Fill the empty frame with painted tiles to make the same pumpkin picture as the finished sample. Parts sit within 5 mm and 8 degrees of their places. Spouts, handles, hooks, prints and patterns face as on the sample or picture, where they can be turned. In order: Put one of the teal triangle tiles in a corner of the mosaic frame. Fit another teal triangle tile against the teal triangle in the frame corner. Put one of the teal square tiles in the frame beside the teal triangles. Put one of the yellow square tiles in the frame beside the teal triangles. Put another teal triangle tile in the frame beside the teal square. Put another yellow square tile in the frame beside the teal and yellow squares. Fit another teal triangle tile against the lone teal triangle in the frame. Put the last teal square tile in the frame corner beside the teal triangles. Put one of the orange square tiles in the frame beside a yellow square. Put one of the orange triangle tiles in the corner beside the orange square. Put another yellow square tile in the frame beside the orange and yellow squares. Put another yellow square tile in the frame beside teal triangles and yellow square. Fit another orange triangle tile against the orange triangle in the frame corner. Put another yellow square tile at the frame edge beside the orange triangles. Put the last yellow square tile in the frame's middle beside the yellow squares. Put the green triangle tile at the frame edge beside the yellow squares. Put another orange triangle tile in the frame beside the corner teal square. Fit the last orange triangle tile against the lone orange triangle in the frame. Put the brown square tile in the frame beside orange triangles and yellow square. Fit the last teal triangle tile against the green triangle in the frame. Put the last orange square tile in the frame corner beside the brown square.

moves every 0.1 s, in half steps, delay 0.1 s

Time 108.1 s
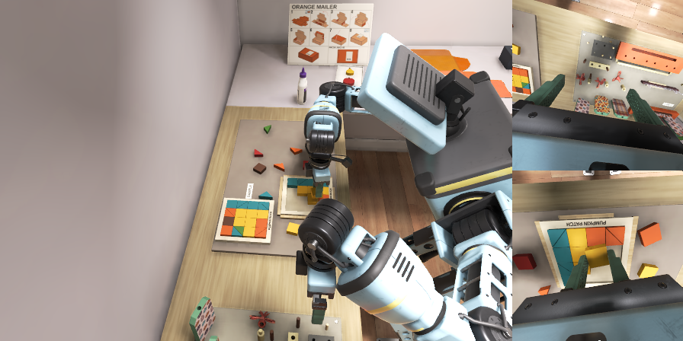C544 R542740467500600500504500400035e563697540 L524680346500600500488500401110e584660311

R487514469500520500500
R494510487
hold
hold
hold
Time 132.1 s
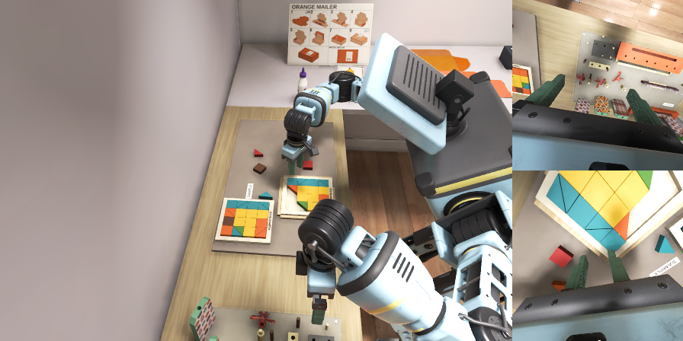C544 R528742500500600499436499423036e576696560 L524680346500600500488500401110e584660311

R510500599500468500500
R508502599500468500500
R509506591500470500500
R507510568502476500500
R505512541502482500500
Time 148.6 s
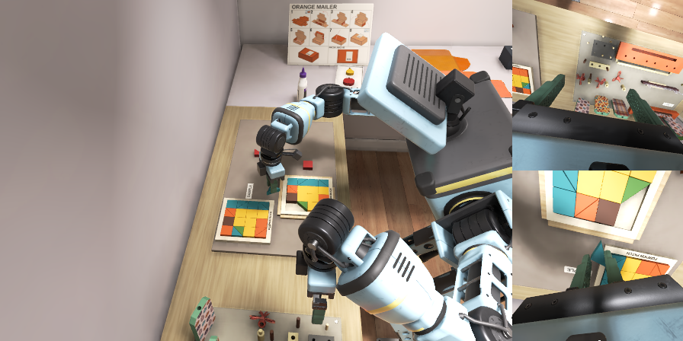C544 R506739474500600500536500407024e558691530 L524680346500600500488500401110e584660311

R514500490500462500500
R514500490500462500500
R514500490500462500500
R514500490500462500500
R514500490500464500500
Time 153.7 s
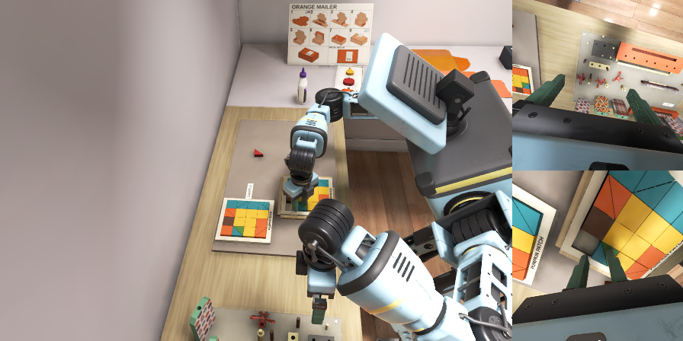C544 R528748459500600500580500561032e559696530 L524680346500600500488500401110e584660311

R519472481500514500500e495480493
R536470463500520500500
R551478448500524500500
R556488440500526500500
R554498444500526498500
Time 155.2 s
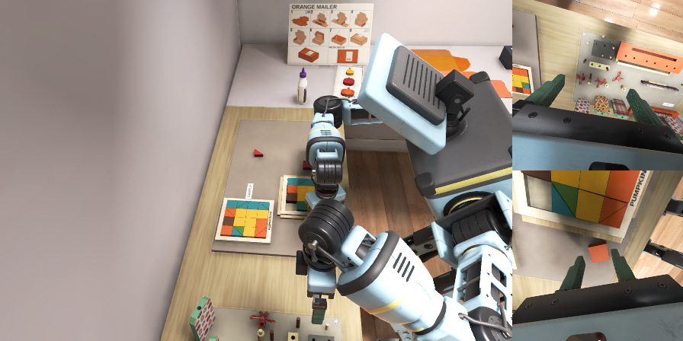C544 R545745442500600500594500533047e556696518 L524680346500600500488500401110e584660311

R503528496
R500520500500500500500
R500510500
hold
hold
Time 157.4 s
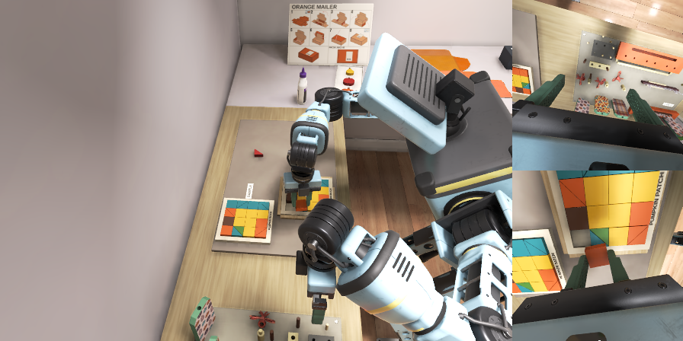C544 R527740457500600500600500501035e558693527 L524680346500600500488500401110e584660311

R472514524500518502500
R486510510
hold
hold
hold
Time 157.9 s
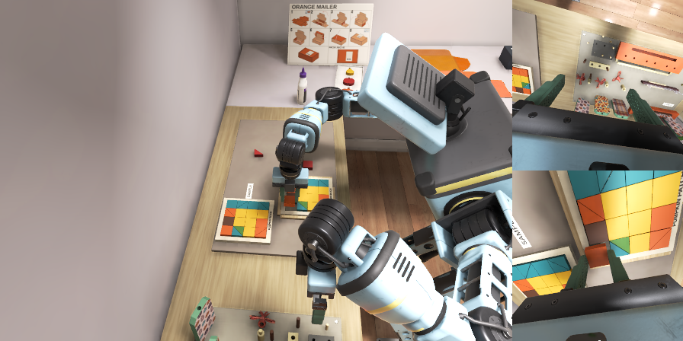C544 R520743463500600500599500488035e558694529 L524680346500600500488500401110e584660311

R503504494
R506510491
R505516493e497500493
R503514496500502500500
R504510501
R505508505
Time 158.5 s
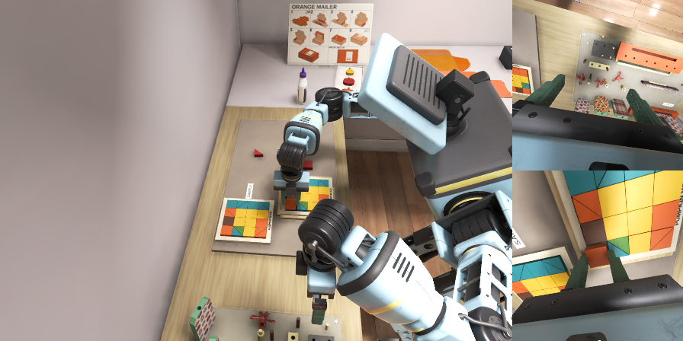C544 R521745462500600500599500488035e558694529 L524680346500600500488500401110e584660311

R503510505
R502510502
R500508500
hold
hold
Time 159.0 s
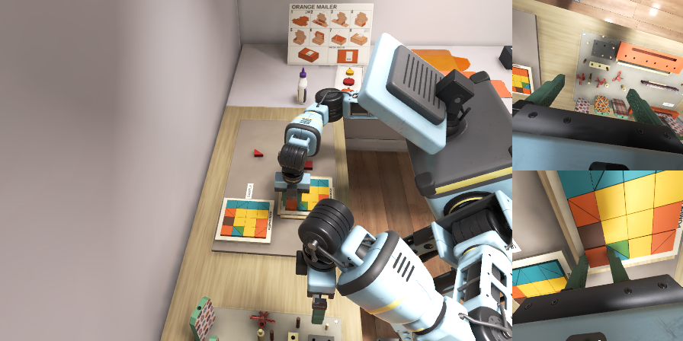C544 R521748462500600500599500488035e559696530 L524680346500600500488500401110e584660311

hold
R500500500500500500510
R500500500500500500508
hold
hold
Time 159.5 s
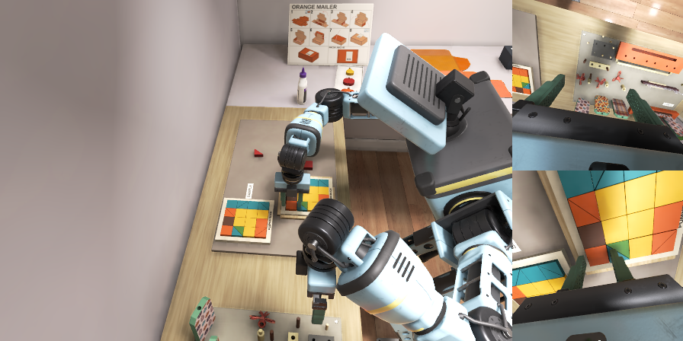C544 R521748462500600500599500488043e559696529 L524680346500600500488500401110e584660311

R500492500
R500478500
R503454505500500500540
R510428512500500500540
R520422526500500500540
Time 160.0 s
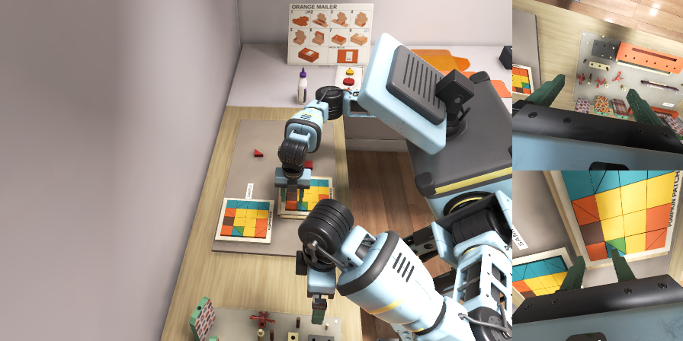C544 R522741463500600500599500488054e559694530 L524680346500600500488500401110e584660311

R534436540500500500529
R542450552
R544454554e525474559
R544448554e526464553
R542436552e528446549
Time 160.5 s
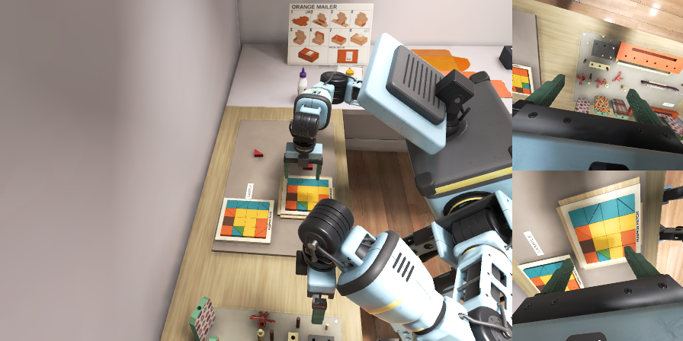C544 R532725475499600500599501488090e563686542 L524680346500600500488500401110e584660311

R536440542e529448545
R525458531500500498500
R514478516
R503492505
R500498500
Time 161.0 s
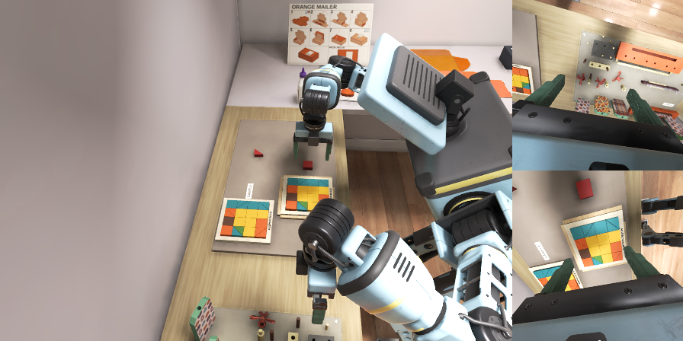C544 R539714483500600500599500488090e569677552 L524680346500600500488500401110e584660311

hold
hold
hold
hold
hold
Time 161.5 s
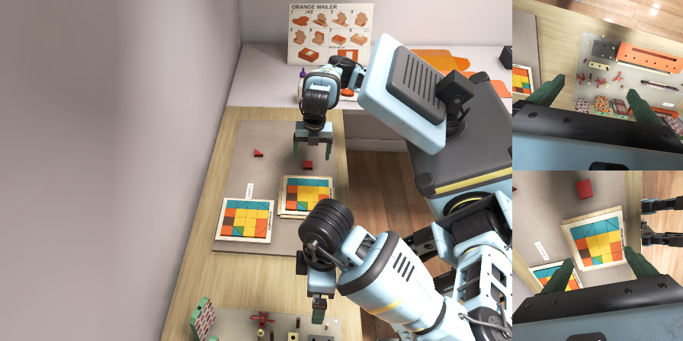C544 R539713483500600500599500488090e569676552 L524680346500600500488500401110e584660311

hold
hold
hold
hold
hold
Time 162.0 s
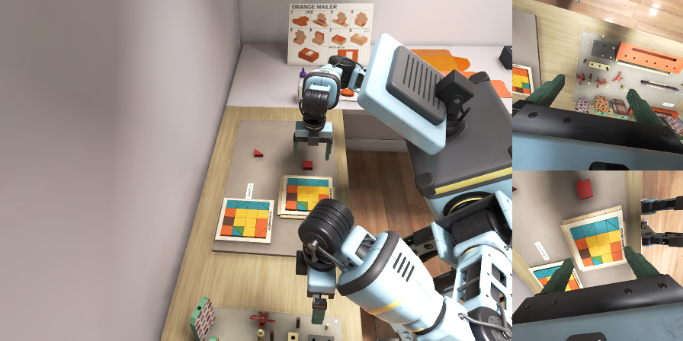C544 R539713483500600500599500488090e569676552 L524680346500600500488500401110e584660311

done
